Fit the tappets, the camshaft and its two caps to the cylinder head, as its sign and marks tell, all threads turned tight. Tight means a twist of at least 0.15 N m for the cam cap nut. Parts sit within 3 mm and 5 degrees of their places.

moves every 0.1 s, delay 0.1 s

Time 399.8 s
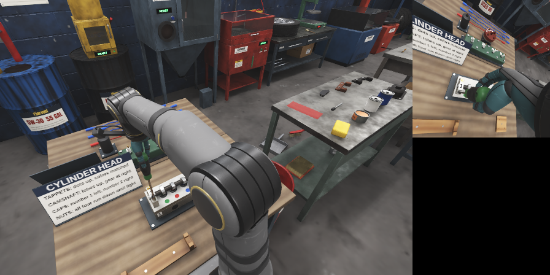C541 R451611352499593463501537593029t504520603i520559605m506563606e506550286

R503499500499522499500
R502499500t517531488
hold
Rt519531488m497479492
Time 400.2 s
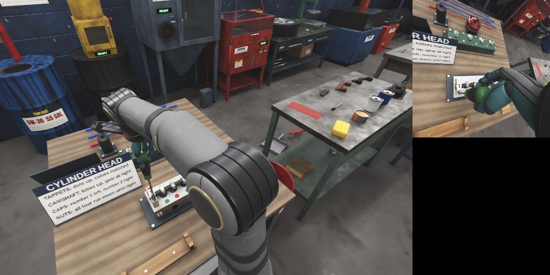C541 R451611352490593465523537590028t503520603i521558605m507563606e506550287

hold
hold
Rt518532487
R501499500498502499500
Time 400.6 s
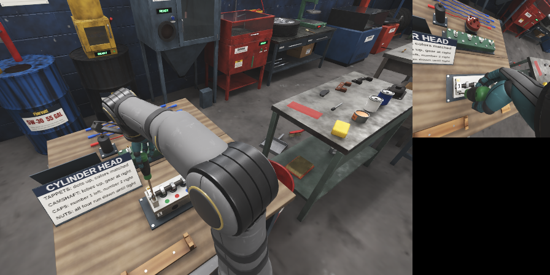C541 R451611352490593465523537590029t507519604i521558605m506563605e506550287

R502499500498511499500
R503499500498523499500
R503499499498525499500t517532487
hold
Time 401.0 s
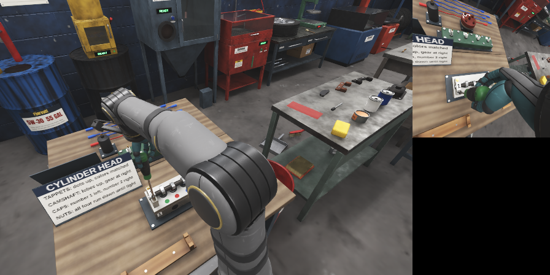C541 R451611352485593466534537587029t508519604i522559605m505563605e506550287

hold
Rt518532486i496483494
hold
hold
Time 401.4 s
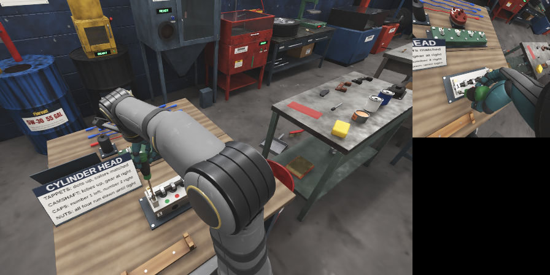C541 R451611352482593468542537583029t508519604i522559605m505563605e505550287

R501499500498496499500t516529489i496485495m499482493
R501499500499488499500t508512498i498494499m499492498
R500499500501476498500t500499500i500501500m500501500
R499499500504465497500
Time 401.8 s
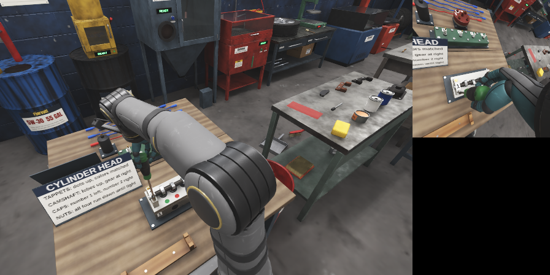C541 R451611352485593467536536586030t509519604i522560605m505563606e505550287

R498500500510452498500t499498500i500501500m501502500
R498502499516442499500t500498500i500501500m500503500
R499504498520436503500t500495500i500504500m500505500
R500507497521433506500t502495500i499504500m500503500
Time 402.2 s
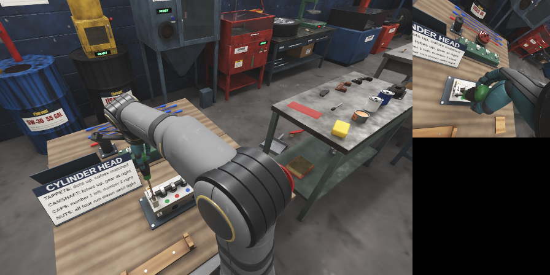C541 R451611352502596474490526596035t508516604i522562606m505566606e508549283

R501509498519435509500t503497500m500500499
R501511499516438510500t503499501i498501500m500497500
R502512500511442509500t503500500
R501513502507445507500t502501500
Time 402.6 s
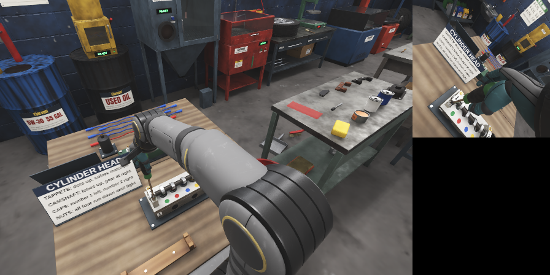C541 R457613350504600494428507570041t511513605i521565606m505566605e521547276

R500512502504453504500
R499509502502463503500
R499506502501476502500
hold
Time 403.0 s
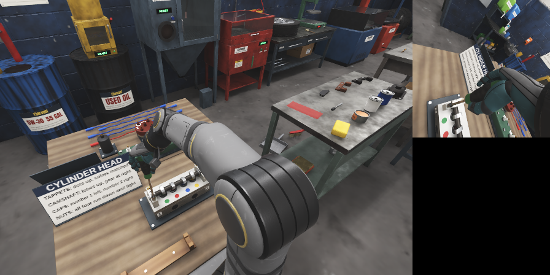C541 R457617350501600500404501529039t512513604i520565606m505565606e520547280

R500501501500494500500
hold
hold
hold
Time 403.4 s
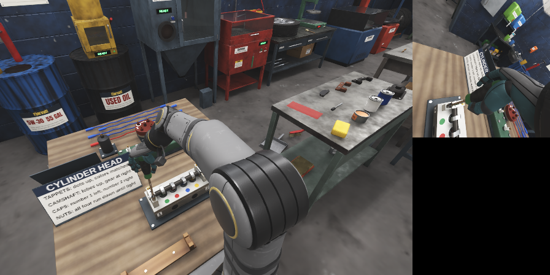C541 R457617350500600500402500521039t512514604i520565606m505565606e518547282

Ri500499500m500499500
Rt500506500i500493500m500493500
Rt500511500i500488500m500488500
Rt500511500i500488500m500488500
Rt500509500i500494500m500497500
Rt500502499i500499499m500497498
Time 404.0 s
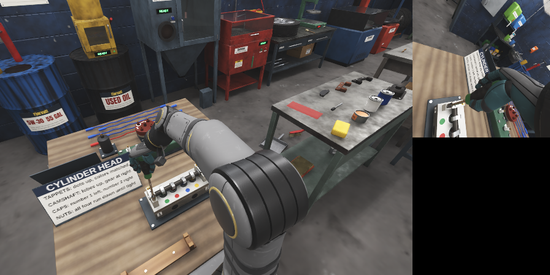C541 R457617350501600500402500521024t513520605i520555606m505558606e518547282

Rt501508498i499498499m500494497
Rt501514496i499495498m499490496
Rt501516495i499494498
Rt501516495i499493498m499488496
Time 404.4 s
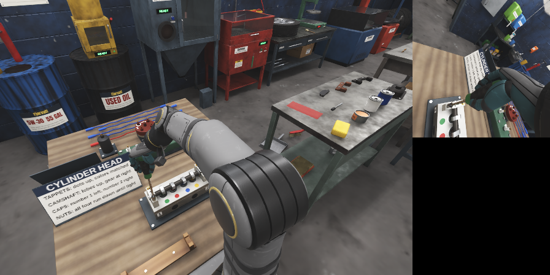C541 R457617350501600500402501521022t513521604i519552605m505558606e518547282

hold
Rt500515496
Ri500495498m500489496
R500495500
R500487498
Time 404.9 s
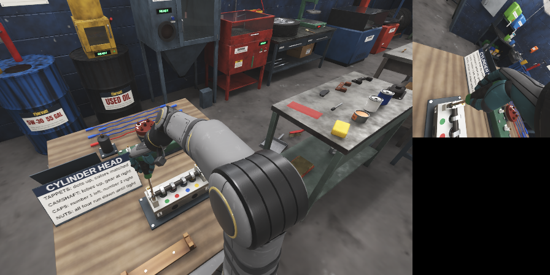C541 R457617350501600500402501521020t514521604i520551604m505557606e518547282

R496480491499497500500
R491476482496493501500
R483482473493488501500
R477493465490484500500
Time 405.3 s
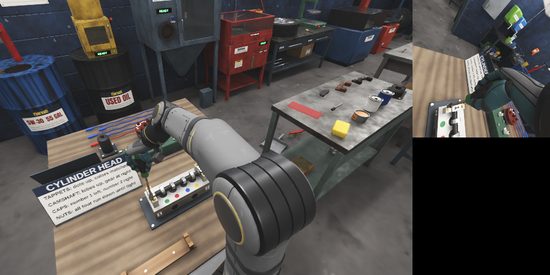C541 R455612347500600498401500517020t514521604i520551604m505557606e519547280

R471506459488480499500
R466517455487478498500
R463524452486478498500t499516495i499496499
R461528450486478498500
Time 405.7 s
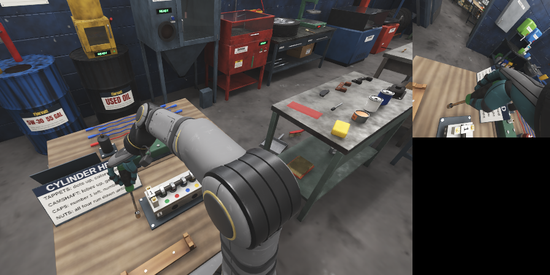C541 R446613334503599486400503497020t514521604i520551604m505557606e516547282

R459530449486478498500
R459531448487478498500
R458532448487477498500
R458532449486478498500
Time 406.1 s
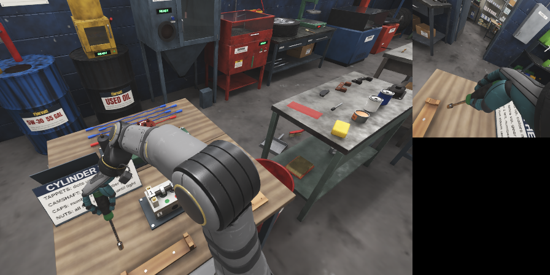C541 R434623318510596474404503473020t513521604i520551604m505557606e507550288

R458533450487479497500
R458534449488480496500
R460535451490482496500
R462535453491483495500
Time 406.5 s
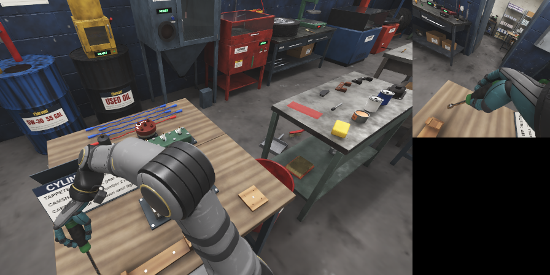C541 R415634303521591465412502452020t513521604i520551604m505557606e488557295

R468534459492486496500
R474532467494489497500
R483528478
R491524487
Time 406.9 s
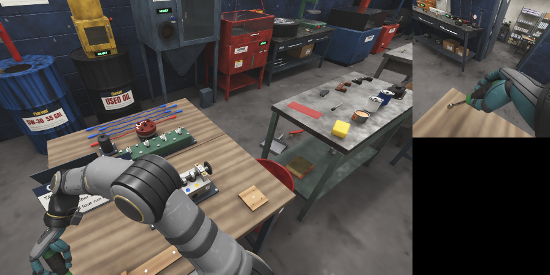C541 R406645291531587462421501439020t513521604i520551604m505557606e475567299

R497517494
R499510498
hold
hold
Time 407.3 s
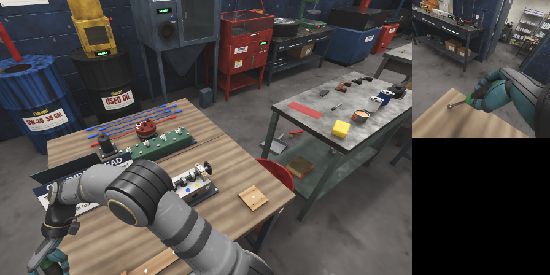C541 R404650288531587461422501438020t513521604i520551604m505557606e471571299

hold
R498503505t498514496i499497499m500490496
R494508510501499501500t498512497i499498499m500491497
R489514516502500502500t498510498i500499500m500492498
R485520520503500503500t499509498m500493498
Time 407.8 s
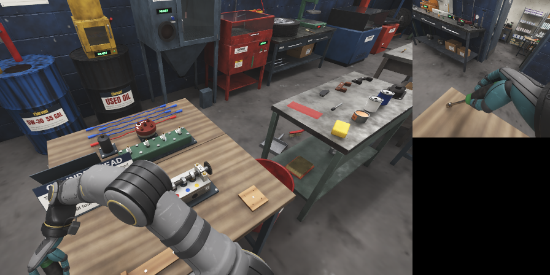C541 R409650288532587462422501437020t512521604i519551604m505557606e476571299

R482525524504500503500e484527507
R481531525505500504500t500508498i499500500e482531507
R482537524505500504500t500507499
R483540522505500504500
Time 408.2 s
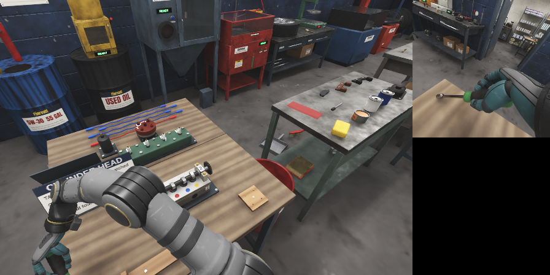C541 R398658296529589465422501438021t511521604i520551605m506558606e466580302

R486543519505500504500
R489543516505500504500i501500500
R492540511504500504500t501506499
R494536508504500504500
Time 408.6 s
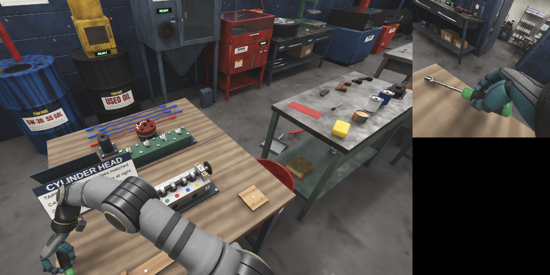C541 R393671302526592469422501437020t511521604i519551605m506557606e461591305

R497528505
R498521504t501507499i500499500
R500512502
R501508502501501501500
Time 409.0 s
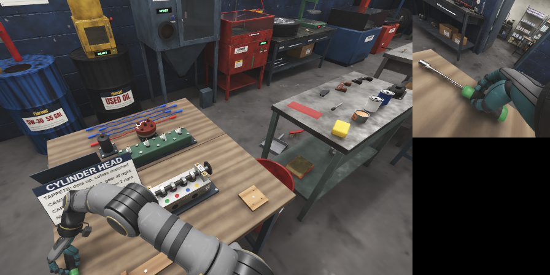C541 R391681304523593472422500437020t512521604i520551605m506556606e459598306

hold
hold
hold
hold
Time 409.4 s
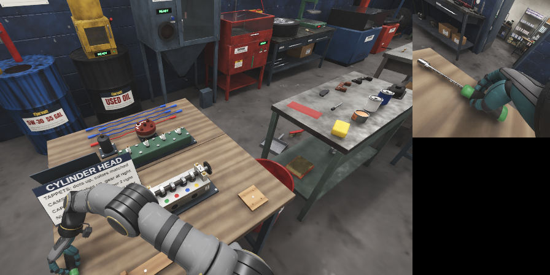C541 R396680303522594473422500437020t513521605i520551605m506555605e465596306

Rt500504499m500497499
Rt499500500m500499500
Rt500499500i500501500m500501500
R501507501t500499500i500502500m500502500
Rt500498500i500503500m500503500
Rt500497500i500502500m500502500
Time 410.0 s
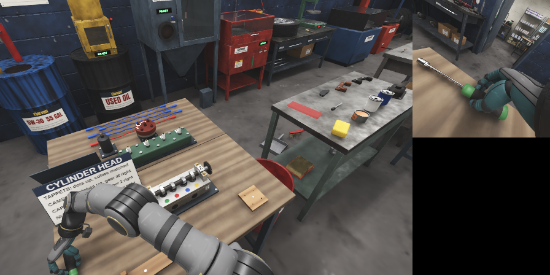C541 R396680302522594473422500437024t513519605i521554605m507558606e465597306

Rt500492500i500511500m499508500
Rt500491500i500517500m499510500
Rt500494500i499513500
Ri499505500
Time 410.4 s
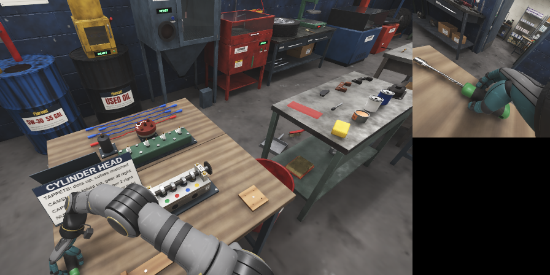C541 R391683304522594473422500438038t513513605i521563605m506564606e459598307

hold
hold
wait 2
R498487504
R496474506
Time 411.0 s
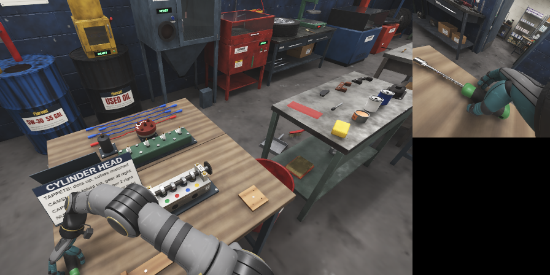C541 R391683304522594473421500438046t513510605i520569605m505569606e459598307

R497459506
R499449503
R501444500
R503443498
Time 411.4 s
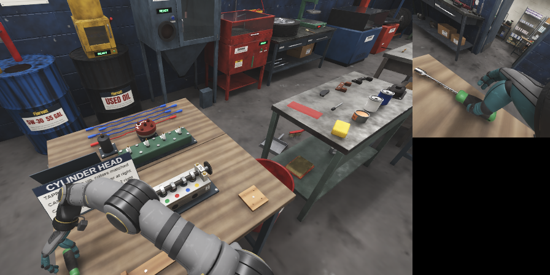C541 R390671306522594473421500438046t513510605i520569605m505569606e461594306

R504448497
R504455497
R503465497
R503475498e503488493
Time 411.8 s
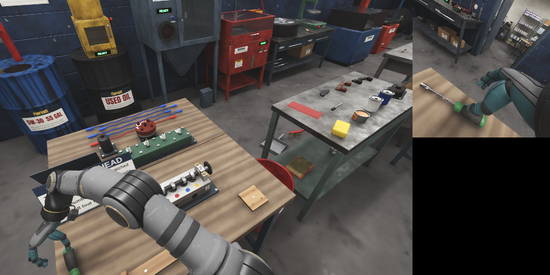C541 R391655305522594473421500438046t513510605i520569605m505569606e464584304

R502485499
hold
hold
hold
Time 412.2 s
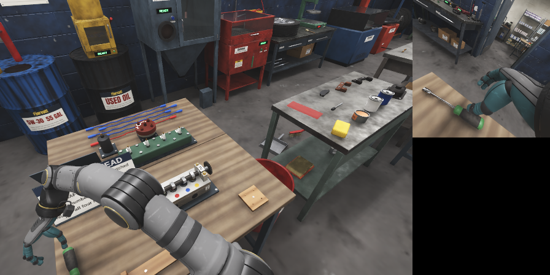C541 R391651304522594473421500438046t513510605i520569605m505569606e465581302

hold
hold
hold
R501499501
